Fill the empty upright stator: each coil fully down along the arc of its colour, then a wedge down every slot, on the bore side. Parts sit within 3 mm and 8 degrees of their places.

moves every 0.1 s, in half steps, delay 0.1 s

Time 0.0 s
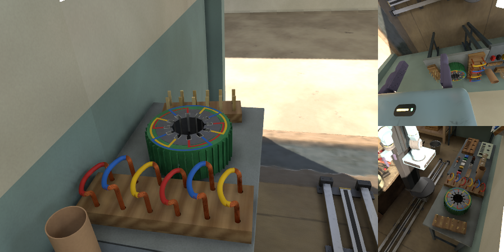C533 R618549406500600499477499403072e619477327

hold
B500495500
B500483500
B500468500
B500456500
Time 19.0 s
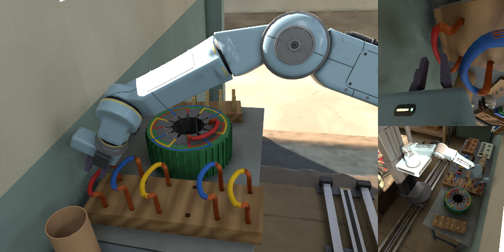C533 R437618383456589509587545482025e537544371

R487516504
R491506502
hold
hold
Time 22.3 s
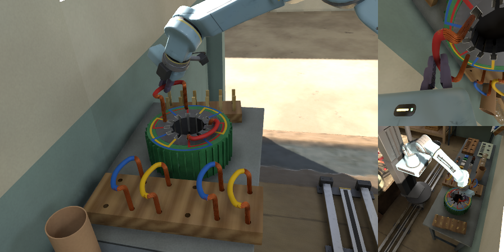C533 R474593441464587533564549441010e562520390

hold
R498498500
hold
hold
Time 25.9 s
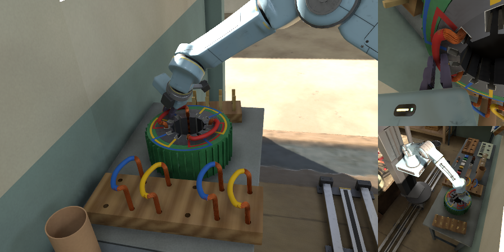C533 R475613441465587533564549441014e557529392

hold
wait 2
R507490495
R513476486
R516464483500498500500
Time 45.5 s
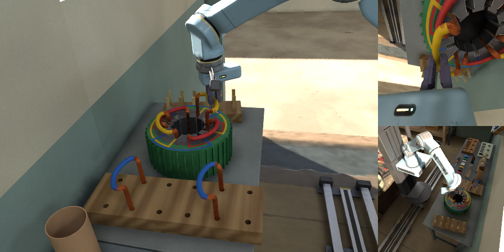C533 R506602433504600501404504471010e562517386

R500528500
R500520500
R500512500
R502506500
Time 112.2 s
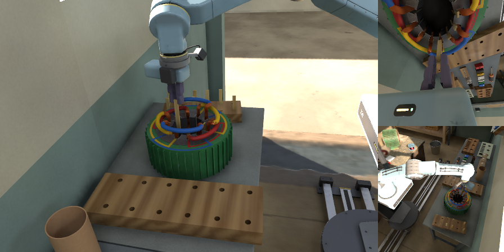C533 R485592417500600500588500453010e561526444

hold
hold
hold
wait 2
R500502498502502500500
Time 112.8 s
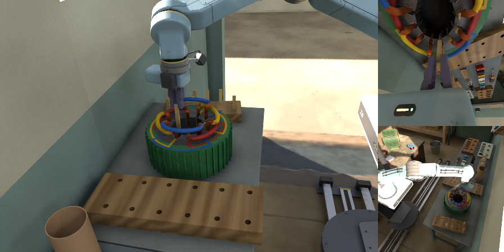C533 R485594418500600500588500453010e561528445

R499502494
R498504491502500500500
R495506493
R497508493502500498500
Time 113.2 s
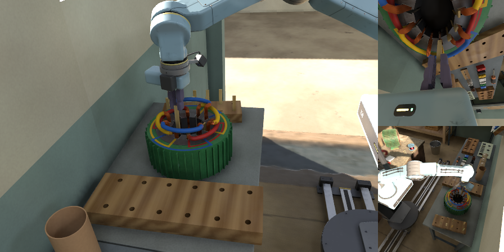C533 R485595416500600501588501452010e561528444

R499508496
R498508498
R500508500
R500508500
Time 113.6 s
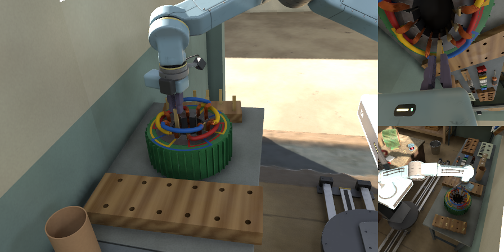C533 R484597416500600502588501452010e560529443

R500506500
R500504500
R500502500
hold
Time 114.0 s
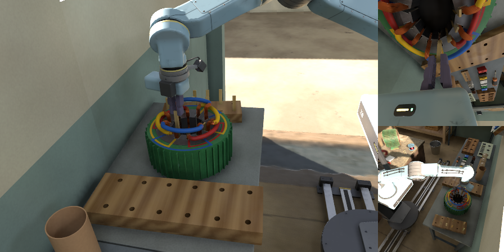C533 R484598416500600502588501452010e560530443

hold
R500510500
R500520500
R500534502
R502542502
R500544502
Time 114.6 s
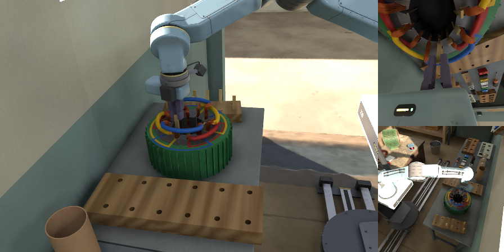C533 R484602416500600502588501452010e559531443

R500540500
R500530500
R500520500
R500512500
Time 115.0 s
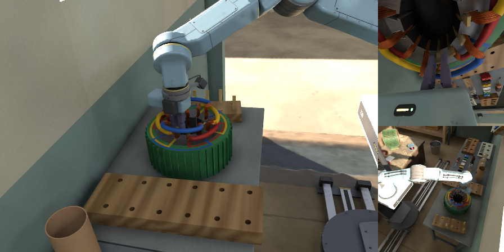C533 R484611416500600502588501452010e557535444

R500508500
hold
hold
R502502500500500500510
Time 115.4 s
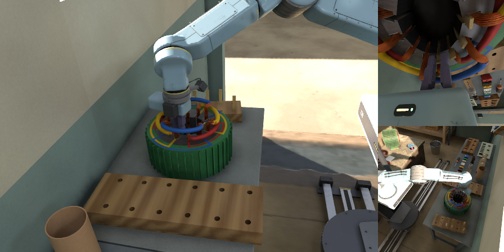C533 R485612416500600502588501452010e557536444

R502502500500500500505
hold
hold
hold
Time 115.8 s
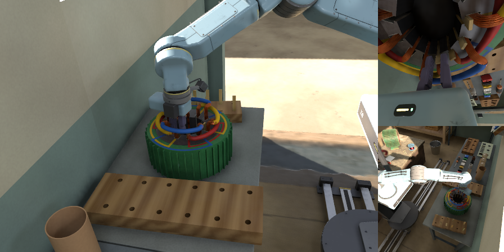C533 R485613416500600502588501452015e557535445

hold
hold
hold
hold
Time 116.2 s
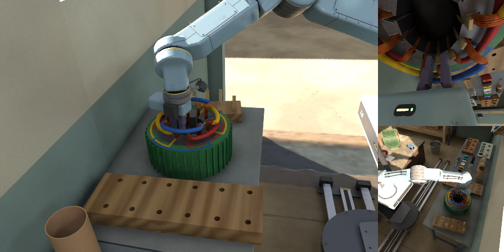C533 R485613416500600502588501452015e557535445

hold
hold
R500484498
R500466500
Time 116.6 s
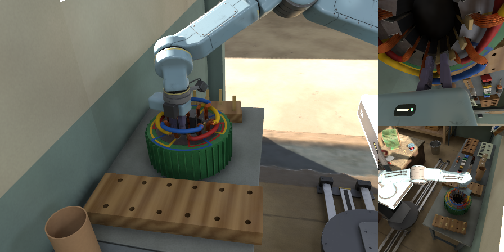C533 R485612416500600502588501452015e557535445

R501448504
R499442514500496500507
R492454543500490500500
R486474577500484500500e504500542
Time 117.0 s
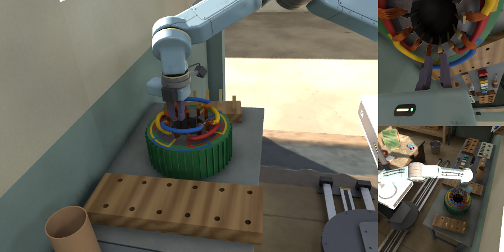C533 R485601418500600502589501454021e559531444

R482494606500480500500e501512557
R479502620500476500500e501520559
R476504626500474502500e499528557
R478504628500474502500
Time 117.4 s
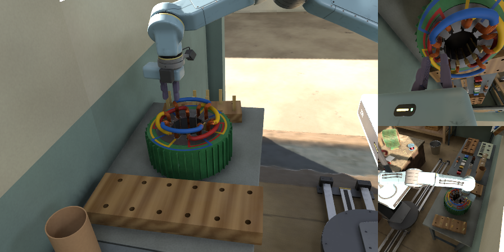C533 R480599441499600502595501469022e560533455

R478504626500476500500
R479508622500476500500
R482528596500480500500
R487544569500486500500
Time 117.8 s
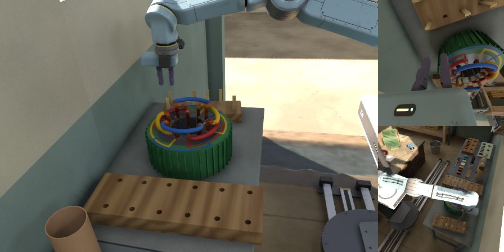C533 R475601468499600501599501487022e558542464

R491550537500492500500
R495548517
R499532504
R500516500
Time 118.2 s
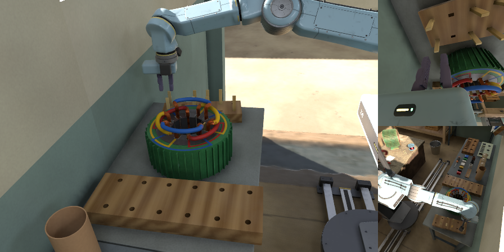C533 R474612475499600501600501492022e556553467

R500504500
hold
hold
hold
hold
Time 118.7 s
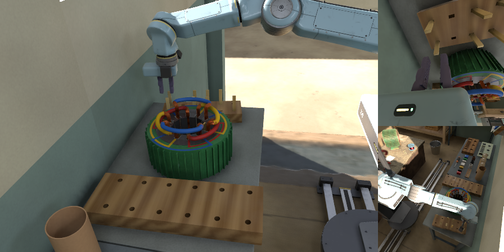C533 R474613475499600501600501492022e556553467

R496508499500498500500
R496518499
R494528499
R496530499
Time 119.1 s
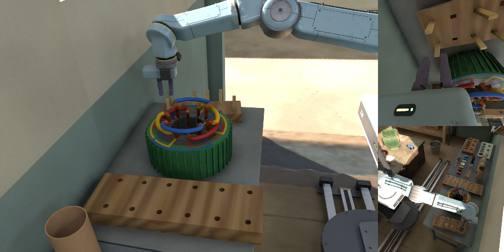C533 R473615475499600501600501493022e555555467

R494524499
R496512501
R496504499
hold
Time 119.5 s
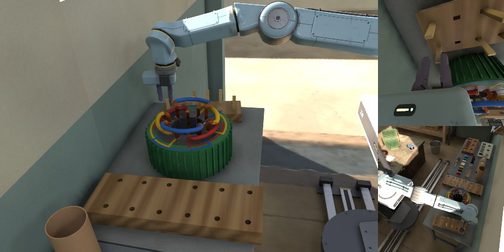C533 R472620475499600501600501493022e554559466

R500500500
R502500500500500500478
hold
hold
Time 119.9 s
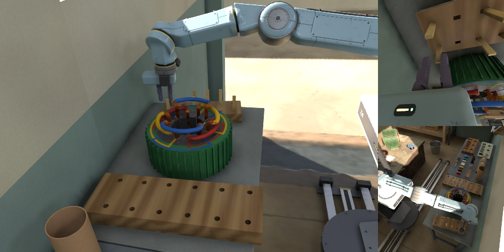C533 R472620475499600501600501493017e554560466

hold
hold
hold
hold
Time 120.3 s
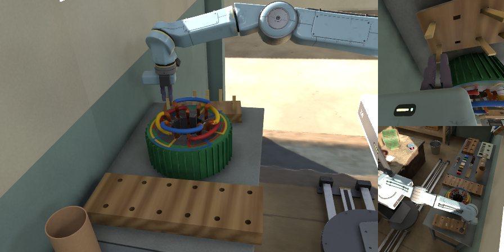C533 R472620475499600501600501493010e554559466

hold
R500484500
R500464500
R502440500
R507424497
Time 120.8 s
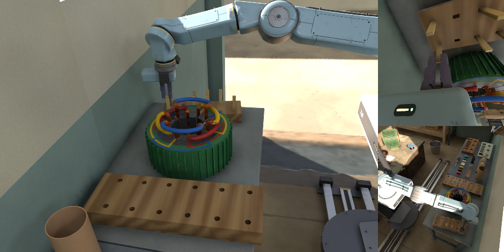C533 R472616475499600501600501492010e554558465

R510408488500502500500
R513400476498510500500
R509410451498524500500
R504426423500538500500
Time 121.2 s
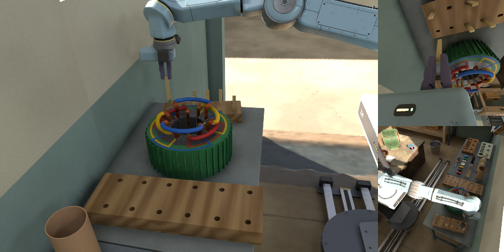C533 R474597473499600500599501489010e556547463

R506440403500548498500e506456456
R511446390498554498500
R517464379498558500500
R518484371498562500500e515448442
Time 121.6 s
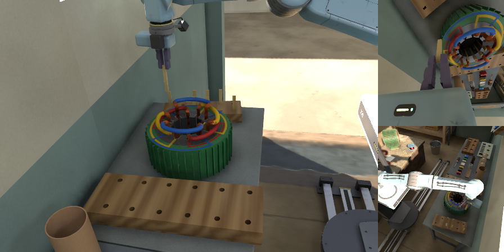C533 R476582453499600500590501456010e558537454

R518498381498560498500e511464441
R516506393498554498500e505480450
R511524423500540500500
R507544450500526500500
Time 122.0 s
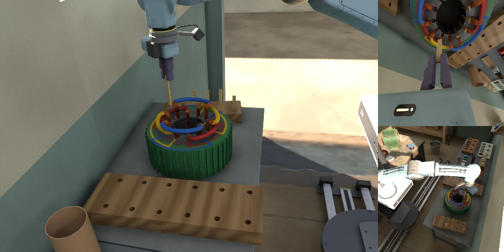C533 R480581427500600500563500422010e560528442

R502558476498514500500
R499556494
R500540500500500500500
R500520500
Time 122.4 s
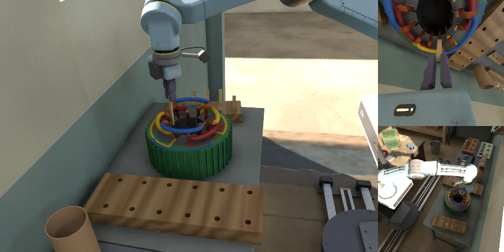C533 R481592420500600500553500415010e559530441

hold
R500502502
hold
hold
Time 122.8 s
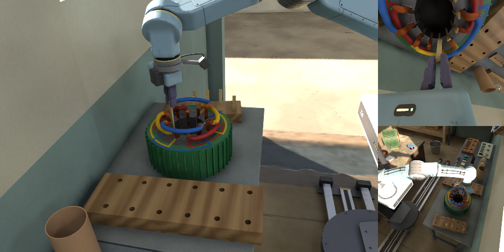C533 R481594420500600500553500415010e559530441

hold
R498502500
R494502497
R493506497
R493508497
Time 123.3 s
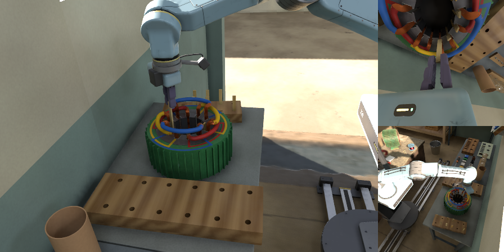C533 R480595420500600500553500415010e559531441

R494508497
R498508498
R500508500
R500508500500502500500
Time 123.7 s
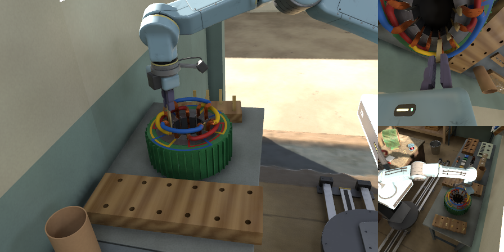C533 R479597420500600500553500415010e558533440

R500506500
R500506500
hold
hold
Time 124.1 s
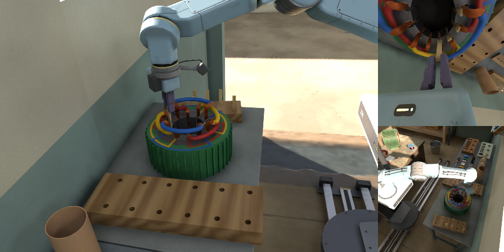C533 R479598420500600500552500415010e558533440

hold
R500508500
R500520500
R500534500
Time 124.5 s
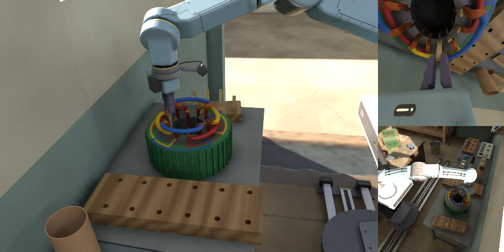C533 R479599420500600500553500415010e557534440

R502542502
R502544502
R500538502
R500530500
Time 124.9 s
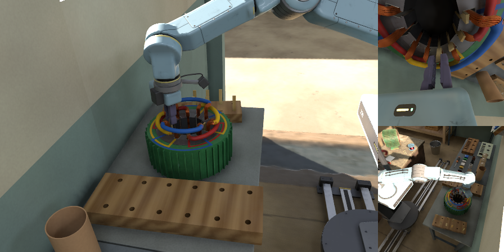C533 R479608420500600500553500415010e556536441

R500520500
R500512502
R500508502
hold
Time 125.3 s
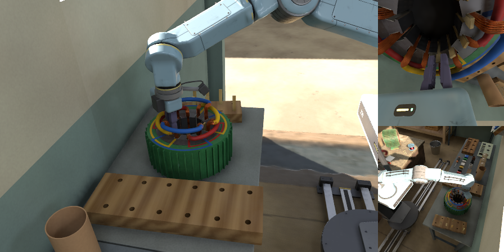C533 R479612420500600500553500415010e556538442

hold
hold
R500500500502500500510
R500500498502500500505
hold
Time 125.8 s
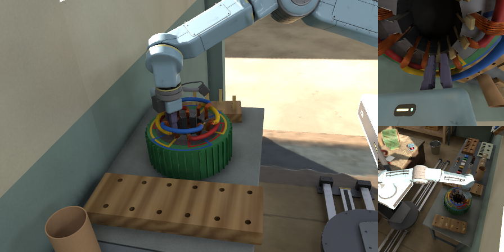C533 R480612420500600500553500415012e555538442

hold
hold
hold
R500484500
R502464500
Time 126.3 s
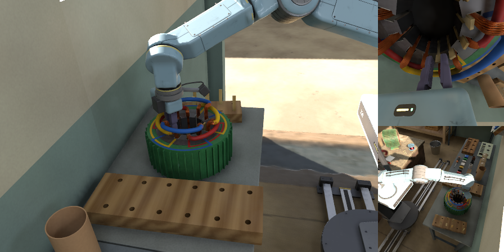C533 R480612420500600501553501415015e556538441

R501448504500498500500
R500442512500494500507
R498456540500484500500
R497476571500472500500
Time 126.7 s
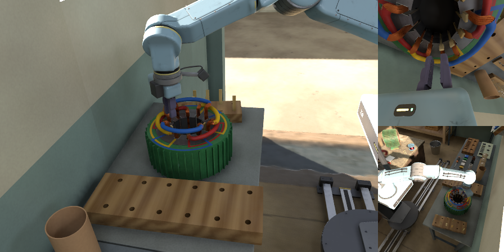C533 R479601422500600501556501417017e557534441

R495494601502460502500e506500564
R493500621502452502500
R494504629502450502500
R492504629502448502500
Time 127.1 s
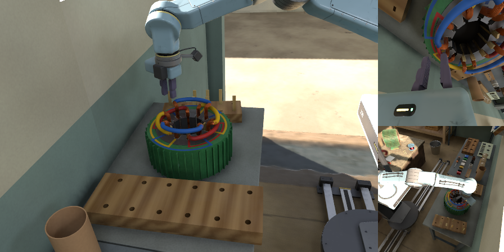C533 R478599445498600501578502438022e559533453

R494504631504446503500
R492504631502448502500
R492510617502452502500
R493518600502458502500
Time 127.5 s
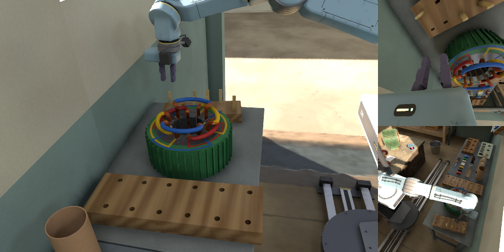C533 R476600473496600501596504472022e560539466

R494534572502470502500
R493550546500482502500
R494548519
R497536506500498500500
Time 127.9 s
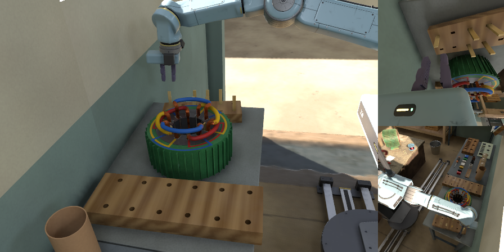C533 R475609487495600500600505492022e558550473

R498522500
R498512500
R500504500
hold
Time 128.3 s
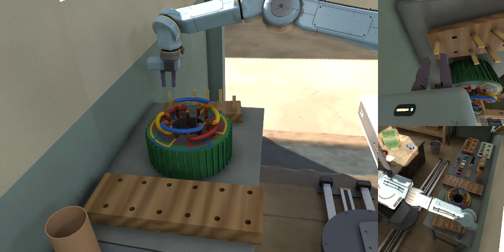C533 R475613487495600500600505492022e558553473

hold
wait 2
R498508502
R496518501502500500500
R494526501
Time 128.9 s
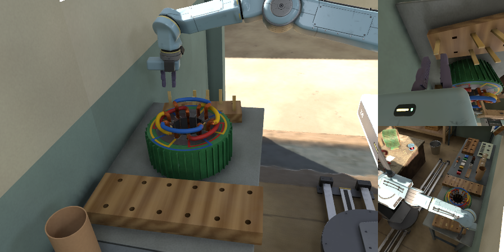C533 R475614487495600500600505492022e558554473

R494528501
R494524501500498500500
R496512501
R498504500
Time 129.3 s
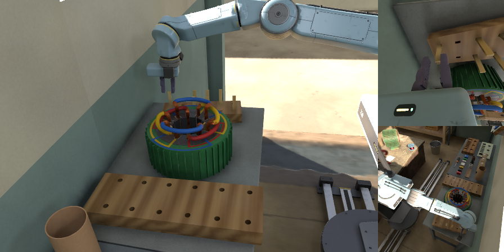C533 R473619487495600501600505493022e556558472

hold
hold
R500498500500500500478
hold
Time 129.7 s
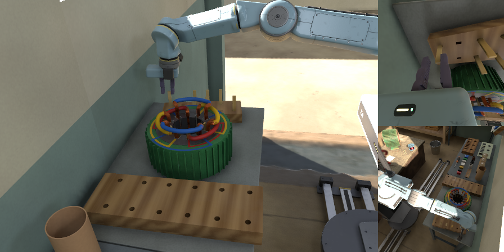C533 R473620487495600501600505493022e556559472

R500500500
hold
hold
hold
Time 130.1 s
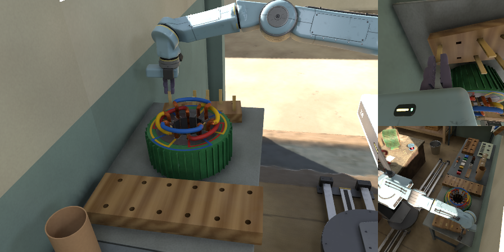C533 R473620487495600501600505493010e556559472

hold
hold
R500484500
R500464500
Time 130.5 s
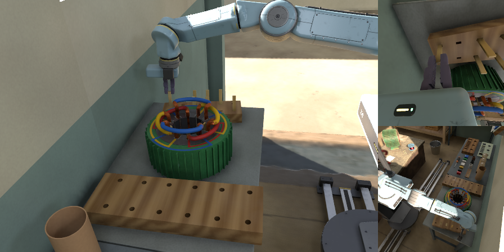C533 R473619487495600501600505493010e556559472

R502440498
R507424497500502500500
R510410492500504500500
R510406479500512500500
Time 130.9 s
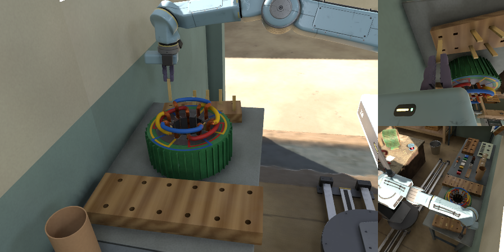C533 R474605487495600501600505492010e557553471

R504426456500528498500
R498446433498546498500
R499458410498560498500
R505456397498570498500
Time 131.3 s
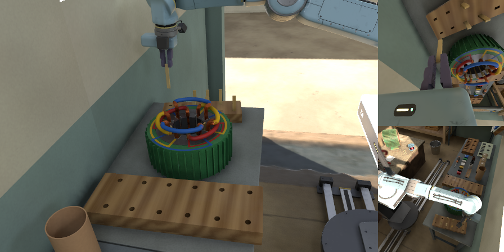C533 R474590476496600502594505466010e558544465

R509458388498574498500
R510462384496578497500e505458430
R510474382496582497500e503466419
R509486378496586497500e505472411
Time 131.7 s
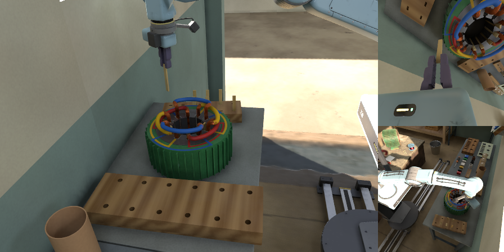C533 R476581451498600502561503421010e559533452

R507498387496578499500e505480421
R507506408496564499500
R505526440498546500500
R503548464498526500500
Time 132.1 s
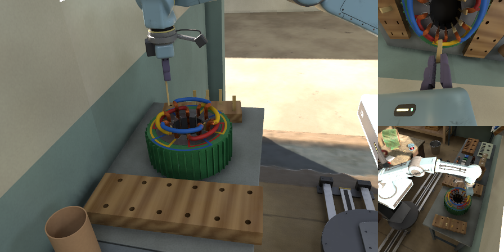C533 R478581429500600501512501401010e560528436

R501556484498512500500
R501552496
R500536500
R500520500
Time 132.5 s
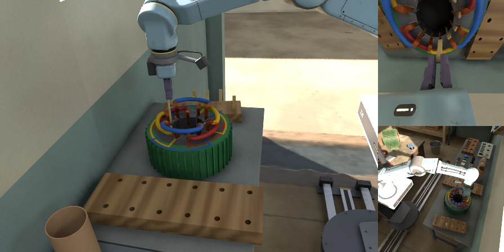C533 R479593426500600500503500400010e560529434

R500508500
hold
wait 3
R498500500
R494500501502500498500
